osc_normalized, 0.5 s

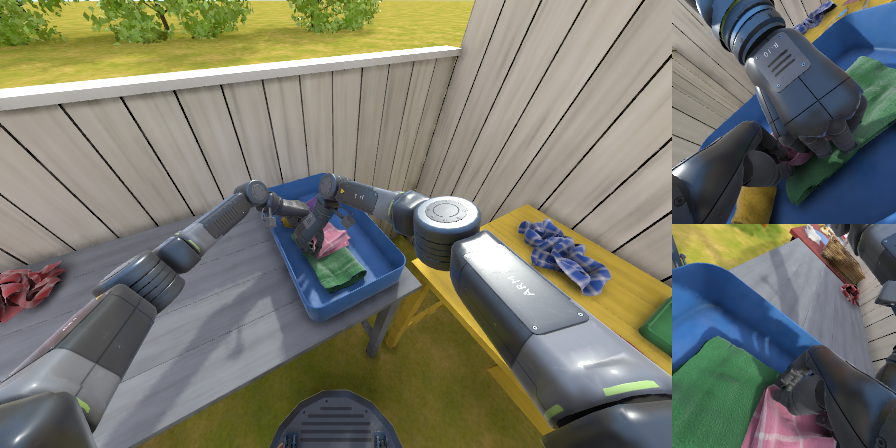R 529 68 825, 5 -10 -99, -42 90 -11, 0, tips 16 39 125, 22 53 126, 5 52 127, -13 47 121, -28 49 109. L 617 112 824, 5 -9 -100, -43 90 -10, 0, tips 16 -41 126, 22 -54 127, 2 -47 125, -12 -47 122, -27 -49 109. Base. Head 0 43. Camera 97 1 1383, 70 0 -71, 0 -100 0

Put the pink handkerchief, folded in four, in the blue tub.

[-0.013, 0.015, 0.001, 0.000, 0.000, 0.000, 0.78, -0.028, -0.281, 0.117, 0.017, 0.214, 0.066, -0.007, 0.159, 0.034, -0.001, 0.109, 0.008, -0.004, 0.114, 0.000, -0.011, 0.021, 0.009, 0.000, 0.000, 0.000, 0.79, -0.030, 0.308, 0.118, 0.014, -0.223, 0.069, -0.010, -0.135, 0.031, -0.004, -0.099, 0.003, -0.007, -0.115, 0.004, 0.000, 0.000, 0.000, 0.000, 0.000]
